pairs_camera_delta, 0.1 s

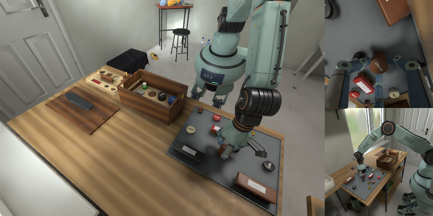R 247 156 561, -1 69 72, -100 -4 3, 39, tips 0 -28 146, 25 14 146, -23 13 146. Base. Camera 561, 1 -69 -72

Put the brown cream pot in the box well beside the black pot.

position x=+0 y=-8 z=-9 grip=-15 thumb thumb_x=+0 thumb_y=+11 thumb_z=-4 index index_x=-15 index_y=-9 index_z=-6 middle middle_x=+14 middle_y=-8 middle_z=-6 | base forward=+0 left=+0 turn_left=+0.0
